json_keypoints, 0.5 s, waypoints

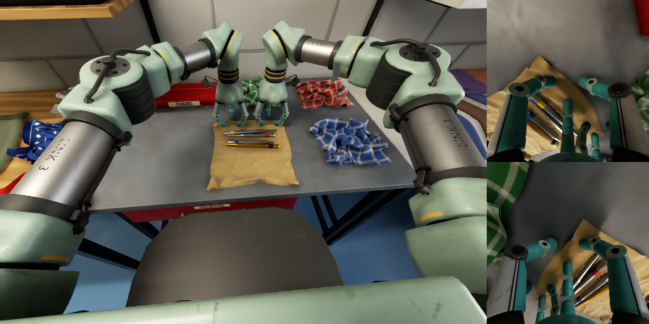R 611 -140 795, 0 0 -100, -100 7 0, 41, tips 0 -29 147, 25 14 147, -25 14 146. L 618 -7 795, 0 0 -100, 100 -6 0, 42, tips 0 29 147, 25 -14 146, -25 -15 146. Base. Head -5 51. Camera 102 -7 1207, 62 -5 -78, -8 -100 0
{"right": {"points": [610.9, -140.0, 915.2, 641.6, -142.1, 795.2, 580.5, -138.0, 795.1], "thumb": [0.0, -28.6, 146.6], "index": [24.7, 14.3, 146.6], "middle": [-25.0, 14.2, 146.5]}, "left": {"points": [617.8, -6.8, 915.1, 648.7, -8.5, 795.1, 586.9, -4.8, 795.1], "thumb": [0.0, 28.8, 146.6], "index": [25.2, -14.5, 146.5], "middle": [-25.1, -14.6, 146.4]}, "base": [0.0, 0.0, 0.000], "head": [-0.082, 0.897]}

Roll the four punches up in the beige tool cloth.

{"right": {"points": [611.0, -140.0, 909.6, 641.9, -142.1, 789.7, 580.3, -138.0, 789.6], "thumb": [0.0, -28.3, 146.5], "index": [24.2, 14.0, 146.6], "middle": [-25.2, 14.3, 146.5]}, "left": {"points": [617.3, -6.4, 909.3, 648.0, -8.0, 789.3, 586.7, -4.3, 789.3], "thumb": [0.0, 28.9, 146.6], "index": [24.2, -14.4, 146.3], "middle": [-24.1, -14.2, 147.2]}, "base": [-0.1, 0.1, 0.000]}
